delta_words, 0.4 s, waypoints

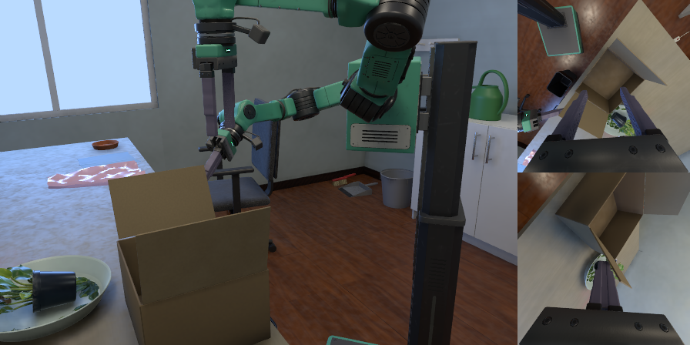R -150 317 968, -44 61 -67, -17 -78 -60, 0. L -72 135 734, -1 100 1, -35 1 -94, 62. Camera 547, -1 29 96, 100 3 0

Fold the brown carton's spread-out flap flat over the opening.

R right 28 up 9 near 59 tipaway 4 cw 1 tipright 1 open 1 L right 3 down 40 near 69 tipaway 4 tipleft 2 close 62
